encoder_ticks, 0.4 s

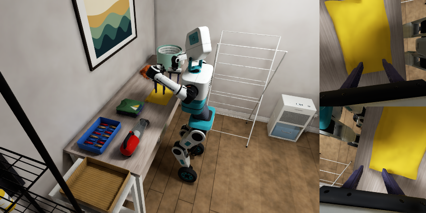R joints 82 71 -75 136 95 -95 -34, 314 -259 69, 0 3 -100, 99 14 0, 65. L joints 118 4 -112 97 -61 71 -10, 379 -26 84, -2 3 -100, -100 2 2, 67. Torso joints 335. Base. Camera -175 1373 1111, 29 -73 -62, -93 -37 0
2983,2857,1196,3592,3126,962,1666,65,3395,2094,772,3148,1352,2857,1939,67,335,0,0,2048

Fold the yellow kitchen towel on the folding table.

2983,2835,1201,3579,3121,965,1854,72,3400,2056,744,3080,1382,2863,2065,72,335,0,0,2048
